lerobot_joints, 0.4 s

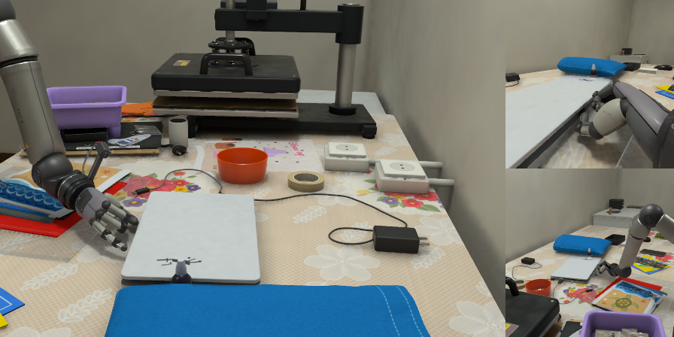R joints 138 29 -40 114 30 54 55, 365 -597 17, 64 -52 -56, -46 -85 26, 0, tips 15 23 90, 17 32 57, 5 37 62, -13 109 93. Torso joints 577. Camera 5 -1340 430, 59 72 -35, 78 -63 2
{"j1.pos": 137.6, "j2.pos": 28.7, "j3.pos": -40.0, "j4.pos": 114.3, "j5.pos": 30.1, "j6.pos": 54.1, "j7.pos": 55.3, "grip.pos": 0, "thumb_x.pos": 14.5, "thumb_y.pos": 23.3, "thumb_z.pos": 90.2, "index_x.pos": 16.9, "index_y.pos": 31.8, "index_z.pos": 57.1, "middle_x.pos": 4.7, "middle_y.pos": 36.8, "middle_z.pos": 62.3, "ring_x.pos": -12.6, "ring_y.pos": 109.2, "ring_z.pos": 92.5, "t1.pos": 577.2}

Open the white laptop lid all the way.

{"j1.pos": 138.0, "j2.pos": 29.5, "j3.pos": -40.6, "j4.pos": 113.9, "j5.pos": 27.4, "j6.pos": 53.8, "j7.pos": 56.1, "grip.pos": 1, "thumb_x.pos": 14.6, "thumb_y.pos": 23.5, "thumb_z.pos": 90.1, "index_x.pos": 16.8, "index_y.pos": 31.3, "index_z.pos": 57.6, "middle_x.pos": 4.7, "middle_y.pos": 36.7, "middle_z.pos": 62.0, "ring_x.pos": -12.5, "ring_y.pos": 109.1, "ring_z.pos": 92.7, "t1.pos": 577.2}
